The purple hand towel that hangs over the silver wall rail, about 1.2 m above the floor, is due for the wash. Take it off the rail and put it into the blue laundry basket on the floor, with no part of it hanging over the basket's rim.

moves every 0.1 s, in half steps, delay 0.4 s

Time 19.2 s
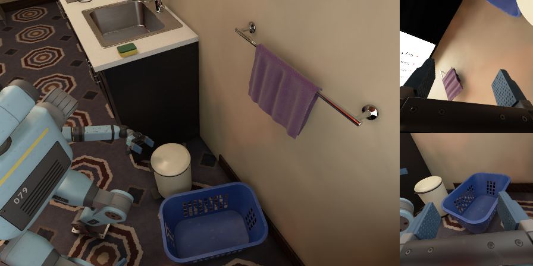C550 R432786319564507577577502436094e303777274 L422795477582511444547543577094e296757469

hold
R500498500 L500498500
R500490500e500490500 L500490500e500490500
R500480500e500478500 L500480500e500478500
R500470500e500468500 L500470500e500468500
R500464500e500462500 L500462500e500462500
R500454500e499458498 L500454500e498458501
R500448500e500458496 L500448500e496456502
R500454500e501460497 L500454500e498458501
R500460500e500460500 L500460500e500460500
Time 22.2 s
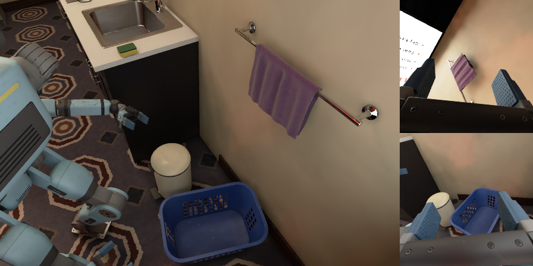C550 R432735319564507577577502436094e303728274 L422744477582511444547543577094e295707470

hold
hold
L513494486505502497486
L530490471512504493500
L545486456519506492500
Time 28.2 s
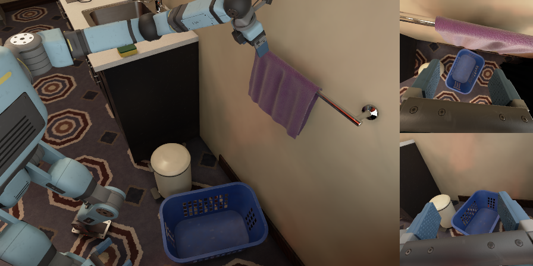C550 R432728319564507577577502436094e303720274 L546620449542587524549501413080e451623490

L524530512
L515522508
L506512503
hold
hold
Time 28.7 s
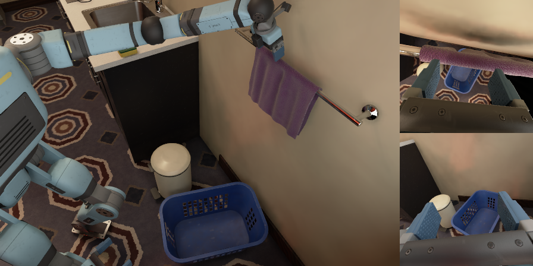C550 R432728319564507577577502436094e303720274 L560629456536591521550500414080e455621480

hold
L502502499
L503506501
L504510503
L504510503
L504510503
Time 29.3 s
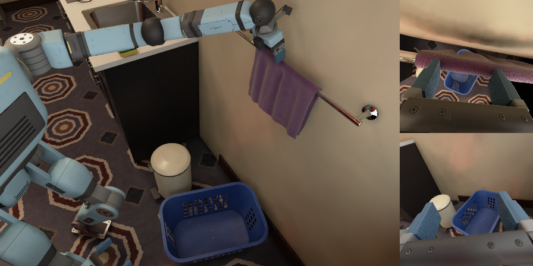C550 R432728319564507577577502436094e303720274 L561631457537591521550500413080e456622480

L506512503
L503502501
hold
hold
hold
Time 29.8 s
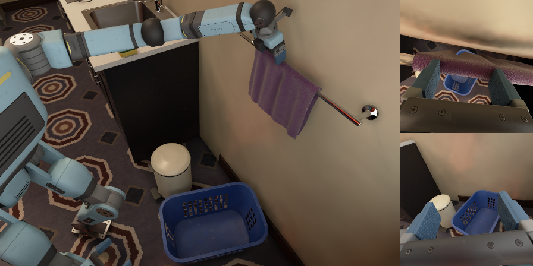C550 R432728319564507577577502436094e303720274 L562633457537590521550500413080e456623479

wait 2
L500504500500500500493
L501506502
L501506502500500500490
L503506501501500502490
L504506503501500502490
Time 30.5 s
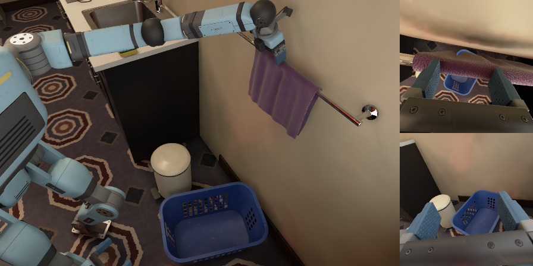C550 R432728319564507577577502436094e303720274 L562632457537590521550500413080e456623479

L503506501498500501490
L502506504498500501490
L502506504500500500490
L503506501501500502490
L503506501501500502490
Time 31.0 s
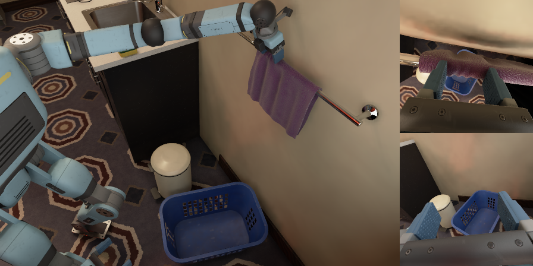C550 R432728319564507577577502436094e303720274 L562633457537591521550500413053e456623479

L503506501500500500490
L504506503498500501490
L504506503498500501490
L503508501500498500490
L501508502500498500490
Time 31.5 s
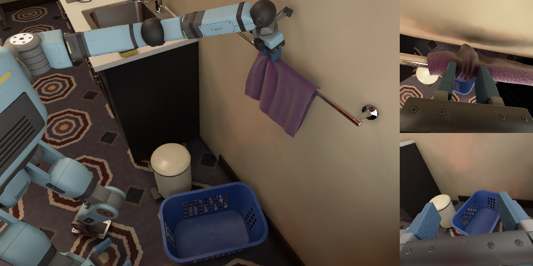C550 R432728319564507577577502436094e303720274 L562633457536591521550500413033e456622479

L502506504501500502492
L504506503501500502493
L504506503500500500495
L504506503500500500495
L504506503500500500495
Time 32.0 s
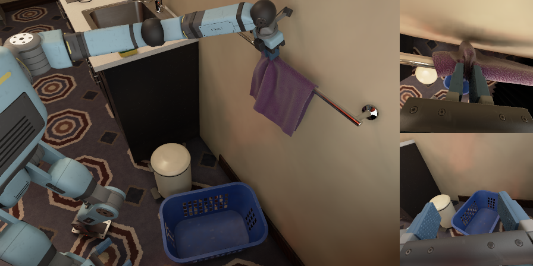C550 R432728319564507577577502436094e303720274 L562633457536591521550500414013e456623479

hold
hold
hold
hold
hold
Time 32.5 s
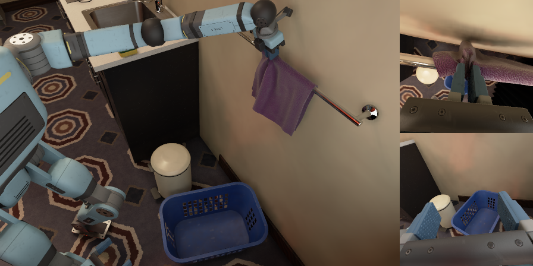C550 R432728319564507577577502436094e303720274 L562633457536591521550500413010e456622479

hold
hold
hold
hold
hold
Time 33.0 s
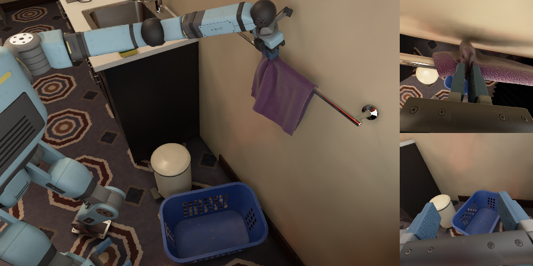C550 R432728319564507577577502436094e303720274 L562633457536591521550500413010e456622479

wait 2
L497494499
L493480495499502498500
L485464490498502496500
L476448485497502495500
L468436478497504495500
L464430474497504495500
L458424468496504493500
L451420463496506493500
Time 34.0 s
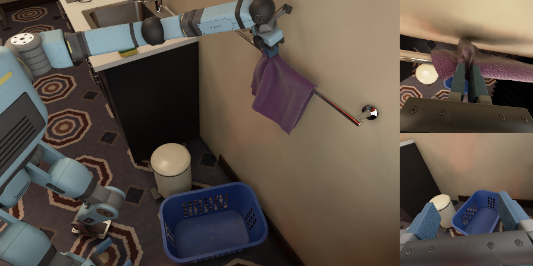C550 R432728319564507577577502436094e303720274 L561629456538591520549499413010e455621481

L443420458496506493500
L441426452495506491500e497488506
L438434447495508491500e497494504
L433446443495508491500e497490506
L428462436495508496500e491474514
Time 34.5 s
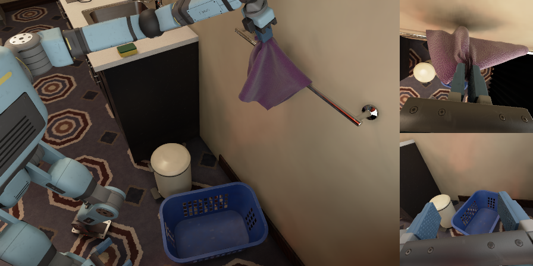C550 R432728319564507577577502436094e303720274 L550609448544588516545494411010e453616485

L426482433495510503500e487462518
L428512432495512507500e484466522
L433542434496512509500e484476525
L446568440496510509500e490500519
L456582451496510509500
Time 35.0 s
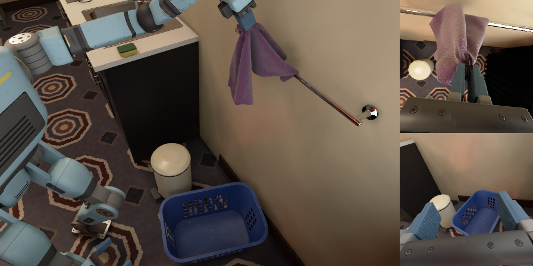C550 R432728319564507577577502436094e303720274 L531592433551585510539488409009e452611487

L467594459498510508500
L474600464497510506500
L480602470496508505500
L482602475498508505500
L487602480498508505500
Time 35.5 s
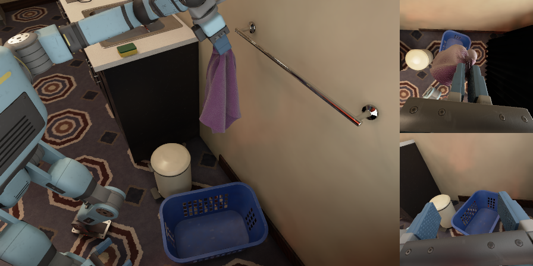C550 R432728319564507577577502436094e303720274 L514604416546589503532487406009e449609492

L490604481497506504500
L493604483497506504500
L495602487497506504500
L497604490497506504500e494550501
L498604492500508504500e492554502
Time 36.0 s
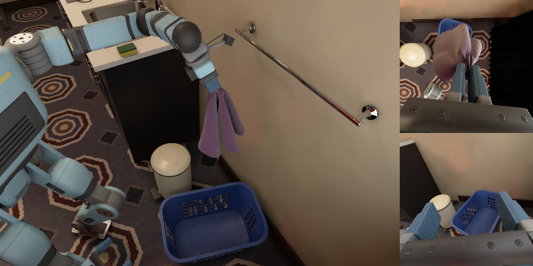C550 R432728319564507577577502436094e303720274 L509633408541591499527487404009e448621495

L498604492499508503500e490550503
L499602494497506504500e490542503
L500594496497506504500e493534499
L501586497499506503500
L499572498499506503500
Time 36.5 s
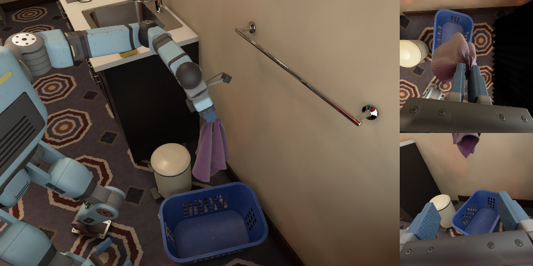C550 R432728319564507577577502436094e303720274 L508662405537593496523487403009e447634495

L500560500
L500546500498504501500
L499532498
L502516499
L502504499500502500500
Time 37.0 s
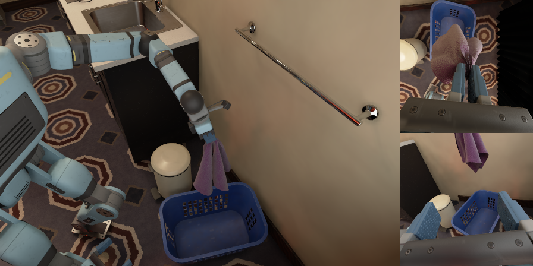C550 R432728319564507577577502436094e303720274 L508687403534594493519486403009e445644495

hold
hold
hold
hold
hold
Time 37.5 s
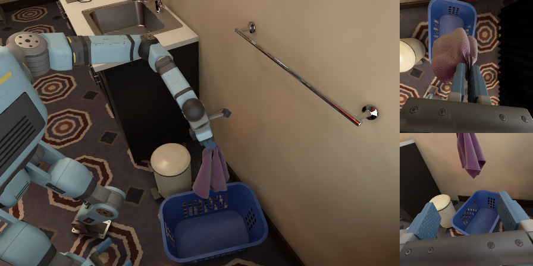C550 R432728319564507577577502436094e303720274 L508695403533594492518486403009e444647495

hold
hold
R500502500 L500502500
R500510500e500510500 L500508500e500508500
R500518500e500520500 L500518500e500518500
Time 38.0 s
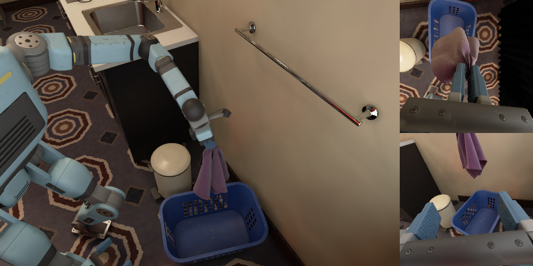C550 R432728319564507577577502436094e303720274 L508695403533594492518486403009e444647495

R500526500e500528500 L500526500e500526500
R500532500e500534500 L500532500e498532501
R500540500e500538500 L498538501e498540501
R500546500e501540502 L500546500e498542501
R500548500e499540503 L500550500e500542500
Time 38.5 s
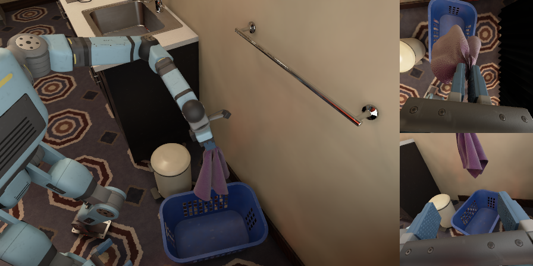C550 R432730319564507577577502436094e303722275 L508697403533594492518486403009e444649495

R500546500e499540503 L500546500e500542500
R500540500e500540500 L500540500e500540500
R500538500e500540500 L499538498e500540500
R500540500e500540500 L499538498e500540500
R500538500e499540498 L500536500e500538500
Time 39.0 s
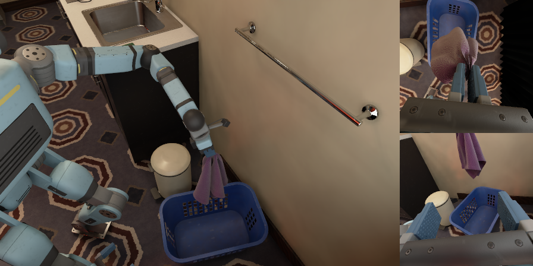C550 R432742319564507577577502436094e303732275 L508709403533594492518486403009e444660495

R500538500e499540498 L500538500e501538502
R500540500e500540500 L498542501e498542501
R500540500e500540500 L500540500e498540501
R500538500e500540500 L500536500e500538500
R500540500e500540500 L500538500e500540500
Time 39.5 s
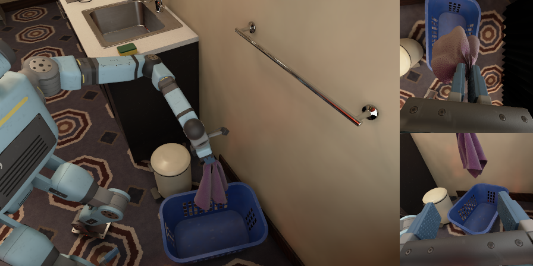C550 R432753319564507577577502436094e303744275 L508720403533594492518486403009e444671495

R500540500e500540500 L500540500e500540500
R500538500e500540500 L500538500e500538500
R500540500e500540500 L500540500e500540500
R500540500e500540500 L500540500e500540500
R500538500e499540498 L500538500e500538500
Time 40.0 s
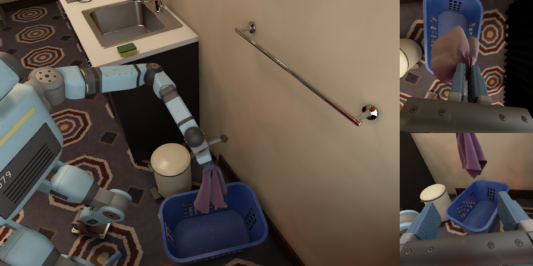C550 R432765319564507577577502436094e303755275 L508731403533594492518486403009e444683495

R500540500e500540500 L499538498e500540500
R500542500e500540500 L500540500e500540500
R500540500e500540500 L500542500e500540500
R500540500e500540500 L500540500e498540501
R500540500e500540500 L500538500e500540500
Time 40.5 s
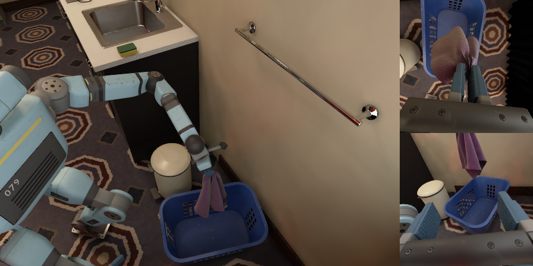C550 R432776319564507577577502436094e303766275 L508743403533594492518486403009e444694495

R500538500e500540500 L500536500e500538500
R500538500e500540500 L498538501e500540500
R500540500e500540500 L498540501e500540500
R500540500e500540500 L500540500e500540500
R500540500e500540500 L502538499e500540500
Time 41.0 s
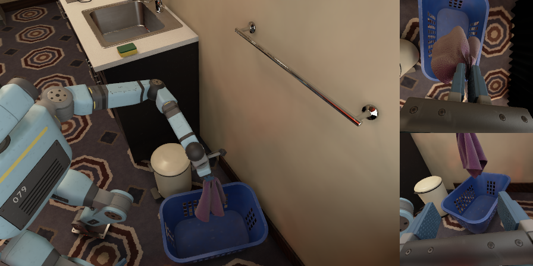C550 R432787319564507577577502436094e303777275 L508754403533594492518486403009e444705495

R498538501e499540498 L500536500e500540500
R500532500e498540496 L500534500e501538502
R500526500e500536496 L500526500e501532502
R500518500e501524497 L499516498e500522500
R500510500e500512500 L499508498
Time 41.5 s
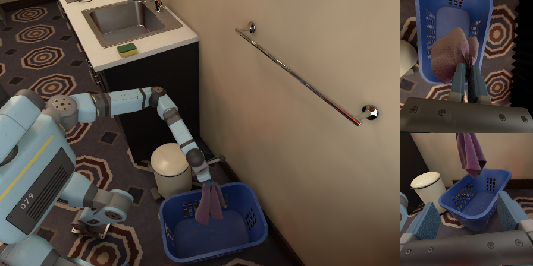C550 R432798319564507577577502436094e303788275 L508765403533594492518486403009e444716495

hold
hold
hold
hold
hold
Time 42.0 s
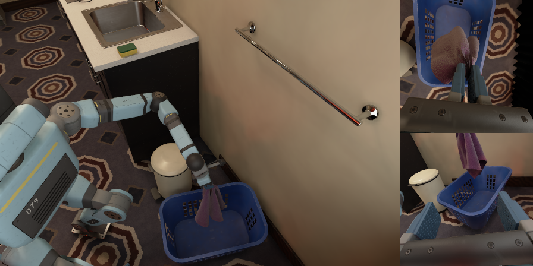C550 R432804319564507577577502436094e303796274 L508771403533594492518486403009e444724495

hold
hold
hold
hold
hold
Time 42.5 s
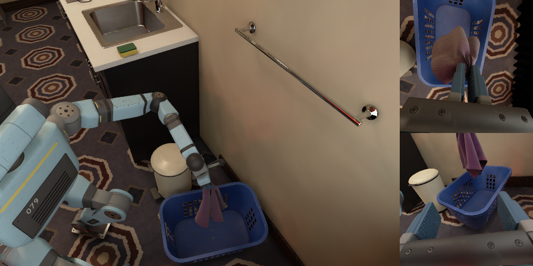C550 R432804319564507577577502436094e303796274 L508771403533594492518486403009e444724495

hold
hold
hold
hold
L500504500
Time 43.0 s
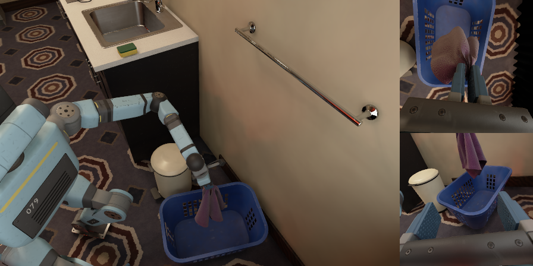C550 R432804319564507577577502436094e303796274 L508771403533594492518486403009e444724495

L501520502
L503540501500504500500
L503562501
L502576499
L500590500
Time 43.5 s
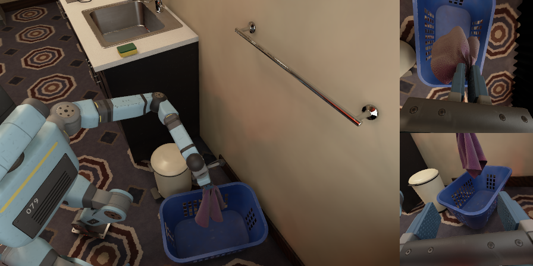C550 R432804319564507577577502436094e303796274 L508772403533594492518486403009e444724495

L500598500
L498602501
L496602502
L497602499
L497602499
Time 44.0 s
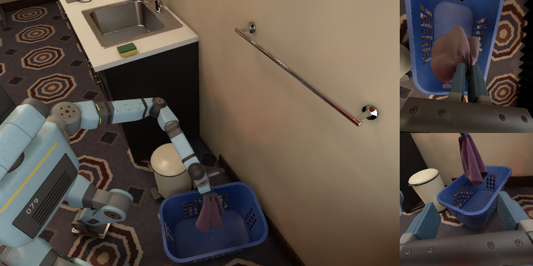C550 R432804319564507577577502436094e303796274 L508792403533594492517486402009e443731493

L495602498
L494600501
L493600499
L493600499
L493602499
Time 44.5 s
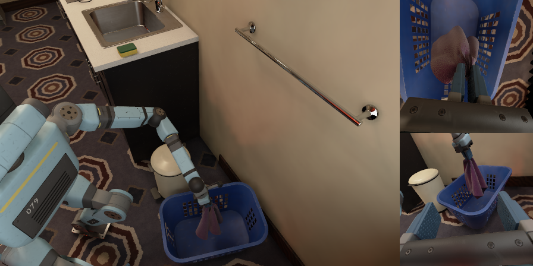C550 R432804319564507577577502436094e303796274 L508821404533594492517486402009e441742487

L491600500
L488600499
L488600499
L486600499
L484598500
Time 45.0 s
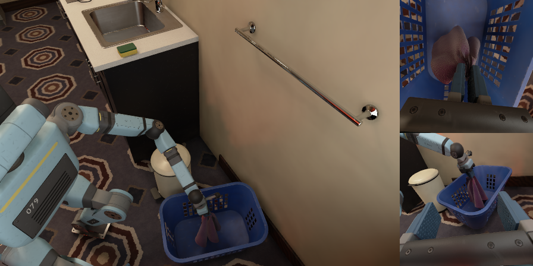C550 R432804319564507577577502436094e303796274 L506853403533594492517486403009e437757474

L484590500
L484582500
L486568499
L487556498
L491542500
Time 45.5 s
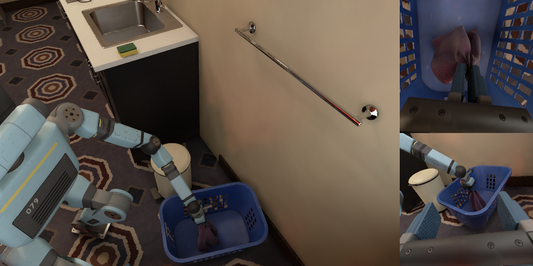C550 R432804319564507577577502436094e303796274 L502878403533594492517486402009e433767461

L491532500
L496516500
hold
hold
hold
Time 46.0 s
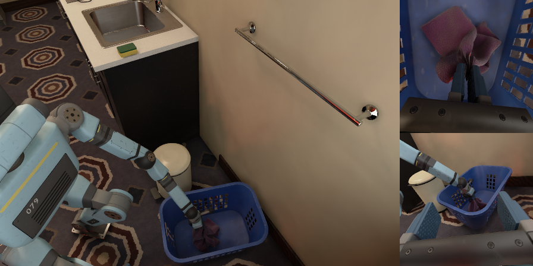C550 R432804319564507577577502436094e303796274 L499894403533594492517486402009e427776444

hold
L500500500502502499540
L500500500502502499540
L499500498500500500540
L500500500500500500521
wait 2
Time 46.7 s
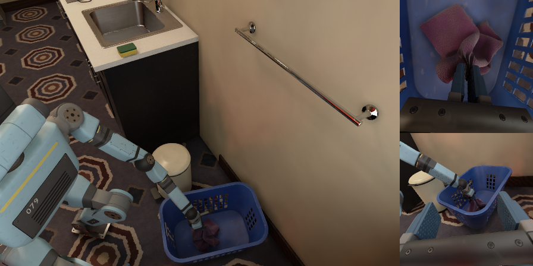C550 R432804319564507577577502436094e303796275 L498895403533594492517486402017e426777441

L500496500
L500482500
L500464500
L500444500
L497428499
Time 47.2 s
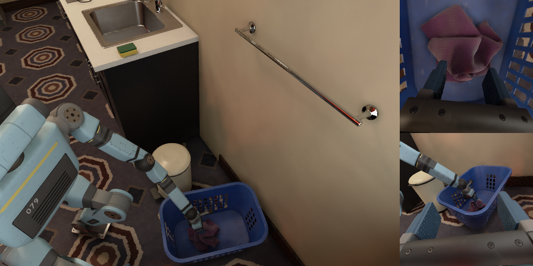C550 R432804319564507577577502436094e303796275 L498895403533594493517486402060e426777441

L494416501
L494410501
L494408501
L492406502
L490406503
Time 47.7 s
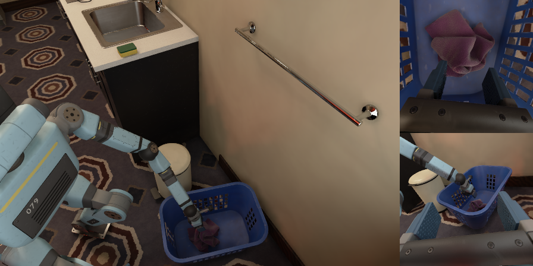C550 R432804319564507577577502436094e303796275 L498883403534594493516487402060e431771457

L490406503e502464555
L488406502e500464552
L486410503
L488418502
L488430502
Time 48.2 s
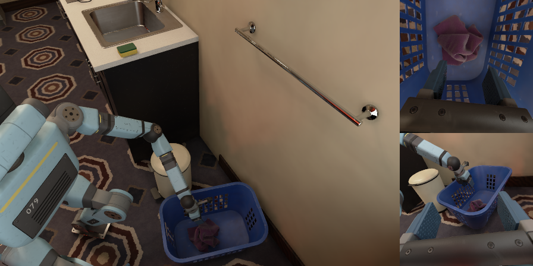C550 R432804319564507577577502436094e303796275 L496857404534594493517486402060e435759477

L489444501
L492460502
L496480500
hold
hold
